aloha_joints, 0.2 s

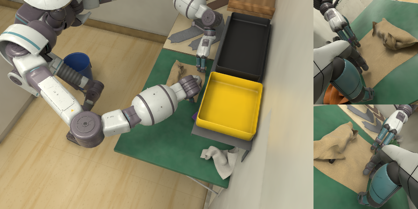R joints 119 32 -85 83 106 -55 -50, 842 10 828, 16 6 -99, 0 100 6, 49, tips 21 23 153, 30 93 155, 5 93 155. L joints 120 50 -87 81 121 -62 -72, 840 222 830, 16 -7 -98, 2 100 -7, 51, tips 21 -22 153, 30 -93 155, 6 -94 154. Torso joints 285. Base. Camera 931 -805 1918, -19 53 -83, 95 32 -1
[2.094, 0.869, -1.511, 1.420, 2.108, -1.085, -1.249, 0.43, 0.021, -0.022, 0.153, 0.030, -0.093, 0.155, 0.006, -0.094, 0.154, 2.070, 0.563, -1.476, 1.447, 1.858, -0.961, -0.866, 0.41, 0.021, 0.023, 0.153, 0.030, 0.093, 0.155, 0.005, 0.093, 0.155, 0.285, 0.000, 0.000, 0.000]

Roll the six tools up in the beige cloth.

[2.093, 0.871, -1.511, 1.424, 2.106, -1.084, -1.248, 0.43, 0.021, -0.023, 0.153, 0.030, -0.093, 0.155, 0.006, -0.093, 0.154, 2.069, 0.562, -1.476, 1.447, 1.856, -0.960, -0.865, 0.42, 0.021, 0.024, 0.153, 0.030, 0.093, 0.154, 0.006, 0.092, 0.155, 0.285, 0.000, 0.000, 0.000]
